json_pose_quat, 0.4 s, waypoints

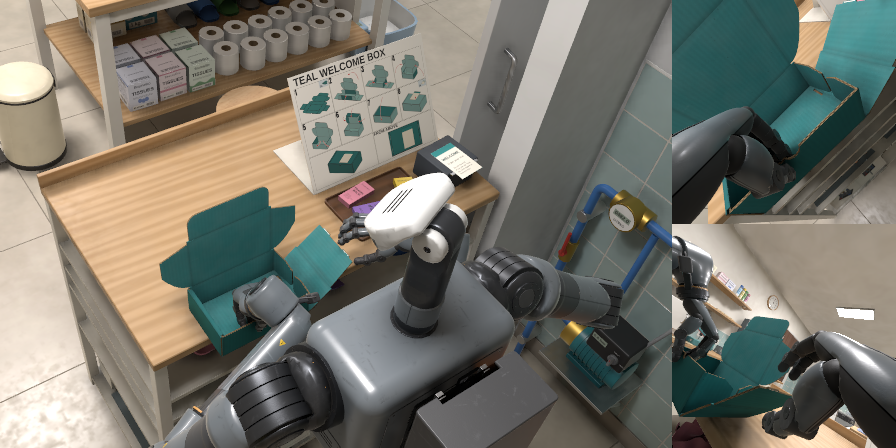R 442 -230 110, 43 70 -57, 45 38 81, 54, tips 17 11 123, 27 82 125, 6 82 125, -16 83 121. L 411 27 59, -7 0 -100, -99 15 6, 0, tips 17 -39 123, 24 -53 124, 6 -51 124, -13 -47 120. Base. Camera -357 536 1357, 51 -45 -73, -57 -81 10
{"right": {"position": [0.442, -0.230, 0.110], "rotation": [0.081, 0.318, 0.826, 0.458], "gripper": 0.054, "thumb": [0.017, 0.011, 0.123], "index": [0.027, 0.082, 0.125], "middle": [0.006, 0.082, 0.125], "ring": [-0.016, 0.083, 0.121]}, "left": {"position": [0.411, 0.027, 0.059], "rotation": [0.025, 0.651, -0.759, -0.021], "gripper": 0.000, "thumb": [0.017, -0.039, 0.123], "index": [0.024, -0.053, 0.124], "middle": [0.006, -0.051, 0.124], "ring": [-0.013, -0.047, 0.120]}, "base": [0.000, 0.000, 0.000]}

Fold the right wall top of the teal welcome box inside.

{"right": {"position": [0.446, -0.260, 0.100], "rotation": [0.047, 0.258, 0.879, 0.399], "gripper": 0.047, "thumb": [0.017, 0.013, 0.124], "index": [0.027, 0.081, 0.125], "middle": [0.006, 0.081, 0.125], "ring": [-0.016, 0.079, 0.121]}, "left": {"position": [0.412, 0.027, 0.059], "rotation": [0.026, 0.651, -0.758, -0.021], "thumb": [0.024, -0.075, 0.103], "index": [0.022, -0.028, 0.111], "middle": [0.006, -0.046, 0.121], "ring": [-0.013, -0.043, 0.118]}, "base": [0.000, 0.000, 0.001]}
